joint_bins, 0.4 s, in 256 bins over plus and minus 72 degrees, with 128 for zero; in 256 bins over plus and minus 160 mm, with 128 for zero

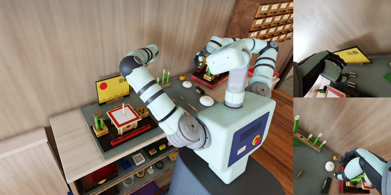R joints 130 88 -93 124 -127 97 -131, 499 -250 1056, 0 0 -100, 96 -27 0, 26, tips 13 20 104, 20 58 105, 5 59 105. L joints 133 49 -109 89 -124 102 -105, 608 155 1019, 0 2 -100, -71 -71 -1, 22, tips 13 -22 104, 20 -57 106, 5 -57 105. Torso joints 163. Base. Camera -178 592 1584, 65 -44 -62, -53 -85 5

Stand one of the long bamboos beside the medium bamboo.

128 128 128 128 128 128 128 82 128 128 128 128 128 128 128 128 128 119 123 143 118 137 93 89 70 128 128 128 128 128 128 128 128 128 128 128 128 128
